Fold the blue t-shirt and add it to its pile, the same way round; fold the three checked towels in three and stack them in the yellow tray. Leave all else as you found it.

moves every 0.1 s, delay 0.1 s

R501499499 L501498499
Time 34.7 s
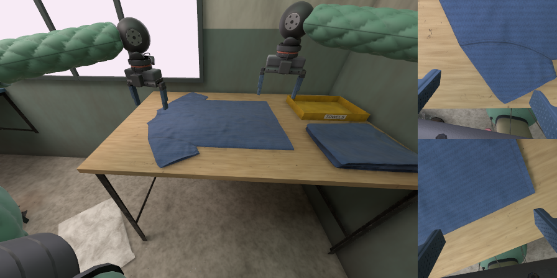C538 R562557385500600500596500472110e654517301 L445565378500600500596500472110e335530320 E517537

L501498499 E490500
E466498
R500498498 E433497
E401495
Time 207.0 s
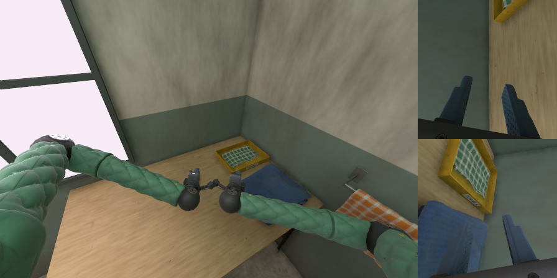C536 R538655379531536588502407537038e641637296 L484655383507538592497593462038e365585342 E508535

B471510437
B474509444
B481506459
B488503475
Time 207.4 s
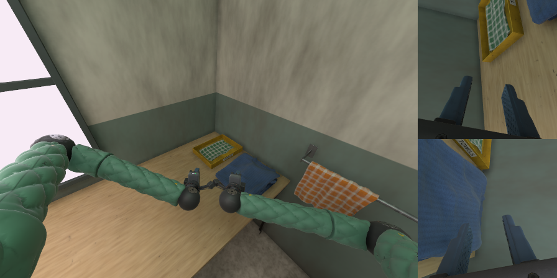C536 R537655381531536588502407537038e641637299 L484655385506537593497593463038e365586345 E508535

B496500489
B499497491
B499494484
B499491474
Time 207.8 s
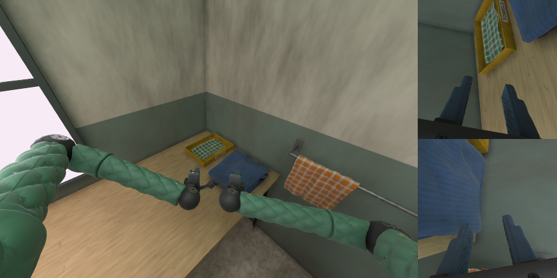C536 R538655381531536588502407537038e642637298 L484656385506538592498593462038e366586344 E508535

B498487464
B497484456
B496482448
B496480441
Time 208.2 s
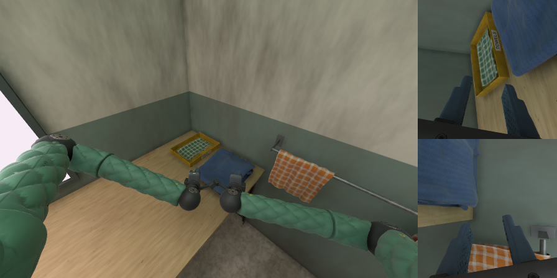C536 R538655380531536588502407537038e643637297 L485655384507538592497593463038e367586344 E508535

L499499499 B495477432
B495475428
B495473424
B494471419
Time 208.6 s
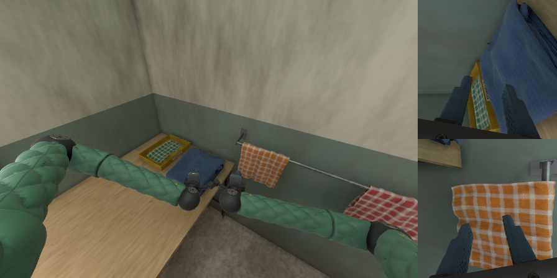C536 R538655380531536588502407537038e642637297 L484655384506538592497593462038e366586344 E508535

B493471418
B493471416
B494472419
B494472419
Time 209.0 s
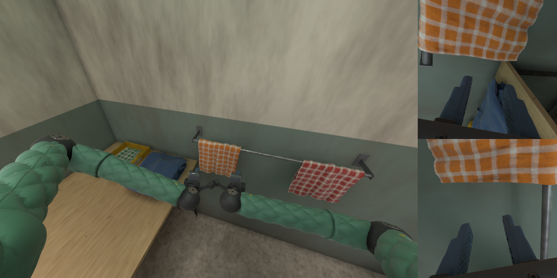C536 R537655380531536588502407537038e641637297 L484655384506538592497593463038e365586343 E508535

B494474424
B494475428
B495477433
B495479439
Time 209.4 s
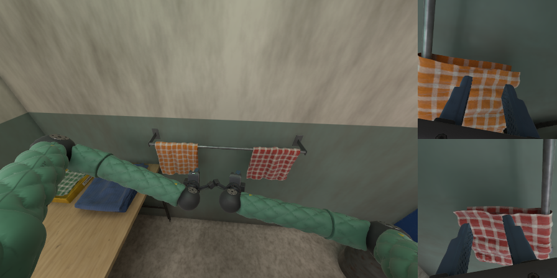C536 R537655380531536588502407537038e641637297 L484655384506538592497593463038e365586343 E508535

B496480444
B497483453
B497487461
B498490471
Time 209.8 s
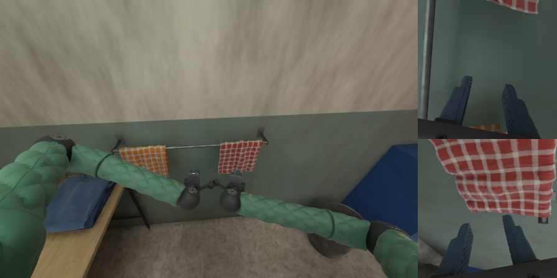C536 R537655381531536588502407537038e641637298 L484655384506538592497593463038e365586344 E508535

B499493481
B500497491
hold
hold
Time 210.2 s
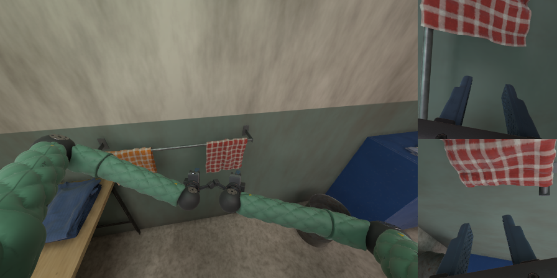C536 R537655381531536588502407537038e640637298 L483655384506538592497593463038e364586344 E508535

hold
hold
hold
R503504501502499500500 L503503500502499500500
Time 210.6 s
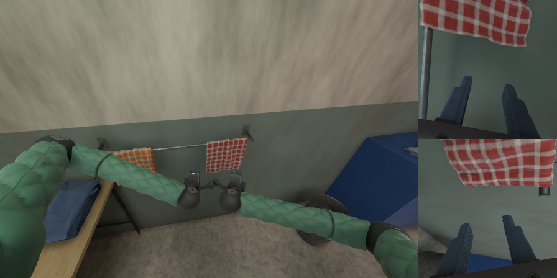C536 R538655381531536588502407537038e642637297 L484655384506538592497593463038e366586344 E508535

R504510505505499500500 L504510501505499500500
R506519510509498500500 L507519503509498500500
R508525514512497500500 L509527505512497500500e526529508
R510530517514496500500 L511531507514497500500e532532509
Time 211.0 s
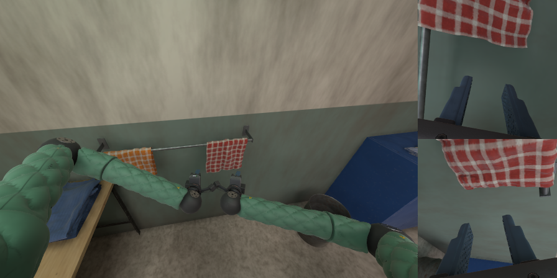C536 R539660384529530591502405531038e642639296 L485660386505531595498595469038e369591345 E508535

R510533519516496500500e500506493 L512533508516496500500e535535507
R510532519516495500500e496507496 L512533509517496500500e534541502
R509530520516495500500e494508498 L511530509517496500500e527548493
R509529520517495500500e490510501 L510530510517496500500e525551488
